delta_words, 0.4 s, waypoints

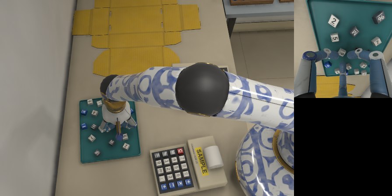R -140 943 415, -9 99 4, -93 -10 36, 25, tips 0 -20 132, 18 10 133, -18 10 133. Base. Camera 974, -4 88 48, 100 4 0

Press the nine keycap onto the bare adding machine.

R right 1 down 14 near 1 tipaway 0 close 1t500500500i499500500m500500500 B500500500
